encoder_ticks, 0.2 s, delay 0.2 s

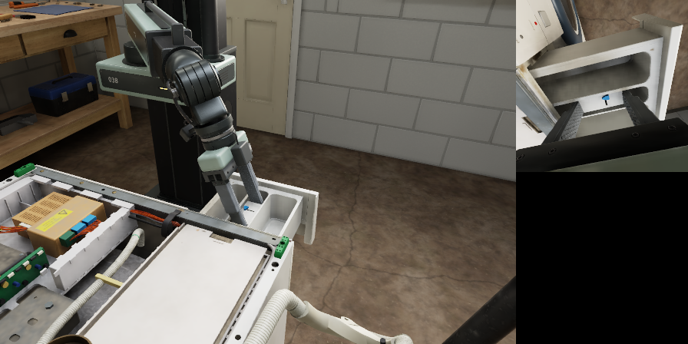R joints -46 96 16 -75 134, 479 533 -12, -1 37 -93, -100 0 1, 69. Torso joints 537. Camera 1009 766 426, -79 -32 -52, -39 92 2
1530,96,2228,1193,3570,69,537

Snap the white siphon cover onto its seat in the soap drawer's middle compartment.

1529,96,2228,1193,3570,84,537
